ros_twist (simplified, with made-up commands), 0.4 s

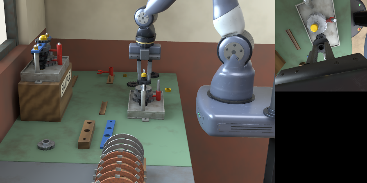R 363 -90 138, 1 -1 -100, -100 1 -1, 23. Camera 368 1437 669, 1 -93 -36, -100 -2 2

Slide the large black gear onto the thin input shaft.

twist: {linear: {x: -0.001, y: -0.001, z: -0.008}, angular: {x: 0.00, y: 0.00, z: 0.00}}
gripper: {position: 0.013}
